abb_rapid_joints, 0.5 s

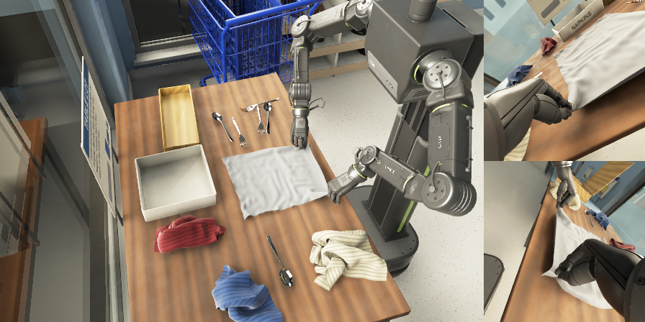R joints 39 49 -84 117 46 -37 5, 337 -60 827, -6 7 -100, 39 92 4, 0, tips 9 36 104, 18 38 104, 4 43 108, -11 38 102, -24 40 92. L joints 46 62 -109 132 -10 -71 110, 324 191 827, 5 -8 -100, -99 -9 -4, 0, tips 12 -38 104, 18 -43 106, 4 -36 105, -10 -38 103, -23 -39 92. Torso joints 796. Base. Camera 789 919 1906, -14 -66 -74, -97 24 -3
T_ROB_R: MoveAbsJ [39.4,49.4,-84.5,117.2,46.3,-36.8,5.4], vmax, fine, tool0;
T_ROB_R: g_MoveTo 0.0;
T_ROB_R: Set_thumb [9.2,35.9,103.7];
T_ROB_R: Set_index [18.0,38.2,104.2];
T_ROB_R: Set_middle [4.2,43.3,107.7];
T_ROB_R: Set_ring [-10.7,38.2,101.7];
T_ROB_R: Set_little [-23.5,39.9,91.6];
T_ROB_L: MoveAbsJ [46.5,61.6,-109.0,132.0,-10.5,-70.7,109.5], vmax, fine, tool0;
T_ROB_L: g_MoveTo 0.0;
T_ROB_L: Set_thumb [11.8,-38.1,103.6];
T_ROB_L: Set_index [17.8,-42.6,105.6];
T_ROB_L: Set_middle [3.6,-36.1,104.5];
T_ROB_L: Set_ring [-10.3,-38.4,102.6];
T_ROB_L: Set_little [-22.8,-39.4,91.9];
Set_torso [796.5];
Set_base [0.0,0.0,0.0];

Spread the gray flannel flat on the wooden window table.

T_ROB_R: MoveAbsJ [38.4,48.7,-85.0,117.0,44.1,-38.2,5.8], vmax, fine, tool0;
T_ROB_R: g_MoveTo 0.5;
T_ROB_R: Set_thumb [17.2,65.0,86.9];
T_ROB_R: Set_index [15.1,22.6,96.0];
T_ROB_R: Set_middle [4.2,28.9,99.7];
T_ROB_R: Set_ring [-10.7,38.0,101.7];
T_ROB_R: Set_little [-23.5,39.8,91.7];
T_ROB_L: MoveAbsJ [45.3,61.0,-109.4,131.4,-10.5,-71.1,109.5], vmax, fine, tool0;
T_ROB_L: Set_thumb [17.4,-67.3,86.0];
T_ROB_L: Set_index [15.8,-22.7,95.6];
T_ROB_L: Set_middle [4.4,-29.2,100.2];
T_ROB_L: Set_ring [-10.3,-39.3,102.6];
T_ROB_L: Set_little [-23.1,-39.9,91.9];
Set_base [0.0,-0.1,0.0];
